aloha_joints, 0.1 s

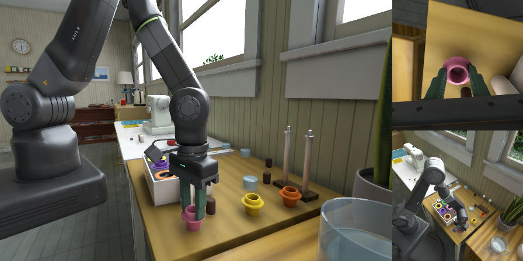R joints 51 46 103 0 31 -50, 272 -362 47, 0 1 -100, 2 100 1, 36. Torso joints 450. Base. Camera 13 -668 298, 65 73 -19, 74 -67 -1
[0.885, 0.799, 1.805, 0.004, 0.541, -0.873, 0.33, 0.450, 0.000, 0.000, 0.000]

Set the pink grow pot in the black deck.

[0.887, 0.783, 1.804, 0.005, 0.557, -0.876, 0.30, 0.450, 0.000, 0.000, 0.000]
